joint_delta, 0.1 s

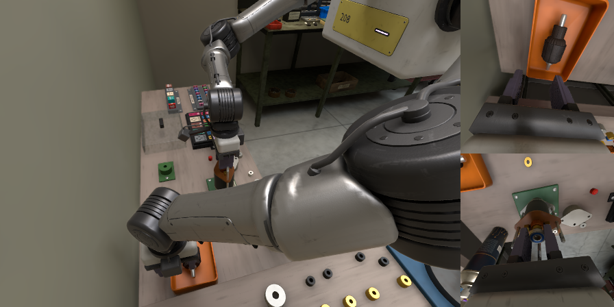R joints 59 11 -89 93 59 -87 82, 429 45 152, 0 0 -100, 0 -100 0, 25. L joints 79 31 -120 68 -86 53 -54, 589 265 103, 0 0 -100, -100 4 0, 50. Torso joints 523. Base. Camera 542 468 591, -21 -69 -69, -96 27 3

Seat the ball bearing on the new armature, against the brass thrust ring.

R499500500500499500502475 L500500500500500500500500
